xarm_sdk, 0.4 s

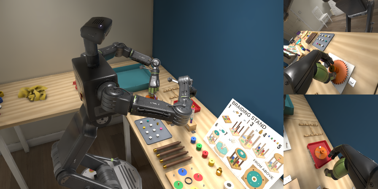R 576 -77 136, 0 0 -100, 86 51 0, 40, tips 15 19 124, 23 74 126, 6 75 125, -10 40 66, -22 39 60. L 455 180 64, -2 0 -100, 54 84 -1, 26, tips 15 -26 125, 23 -67 125, 6 -68 125, -10 -40 66, -21 -39 59. Base. Camera -183 -1013 983, 35 75 -57, 90 -43 -1
right.set_servo_cartesian([575.5, -77.0, 136.3, 179.9, -0.1, 120.8])
right.set_gripper_position(358)
right.move_thumb(15.1, 19.1, 124.2)
right.move_index(23.4, 74.3, 125.6)
right.move_middle(6.3, 74.8, 125.0)
right.move_ring(-10.0, 40.3, 66.1)
right.move_little(-21.7, 38.9, 60.0)
left.set_servo_cartesian([455.2, 179.6, 64.1, -179.5, -0.7, 147.3])
left.set_gripper_position(233)
left.move_thumb(14.9, -26.4, 124.6)
left.move_index(23.4, -67.3, 125.4)
left.move_middle(6.1, -68.0, 124.9)
left.move_ring(-9.8, -40.0, 65.7)
left.move_little(-21.3, -38.7, 59.1)
base.move(0.0, 0.0, 0.0)

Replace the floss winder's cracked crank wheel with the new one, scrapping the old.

right.set_servo_cartesian([575.2, -76.6, 136.6, 179.9, -0.1, 120.8])
right.set_gripper_position(360)
right.move_thumb(15.2, 19.2, 124.2)
right.move_middle(6.3, 75.0, 124.9)
right.move_ring(-10.1, 40.3, 66.2)
right.move_little(-21.5, 38.9, 60.0)
left.set_servo_cartesian([454.8, 179.8, 64.1, -179.5, -0.6, 147.1])
left.set_gripper_position(38)
left.move_thumb(15.6, -35.3, 123.0)
left.move_index(23.5, -60.9, 125.4)
left.move_middle(6.1, -63.2, 124.2)
left.move_ring(-9.8, -40.3, 65.7)
left.move_little(-20.7, -39.0, 58.5)
base.move(-0.1, 0.0, 0.0)
